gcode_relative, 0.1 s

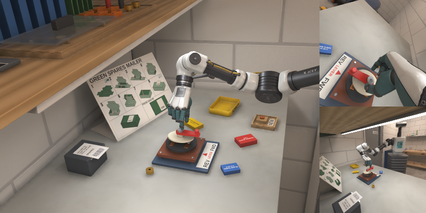R 504 -470 1003, 0 0 -100, 58 81 1, 25, tips 15 19 125, 15 75 125, 6 43 74, -10 40 66, -21 40 60. Base. Camera 805 564 1620, -18 -88 -45, -97 24 -8

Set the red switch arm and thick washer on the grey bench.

G91 G1 X0.1 Y0.3 Z-8.5 A-0.1 B0.2 C0.2 S25.5
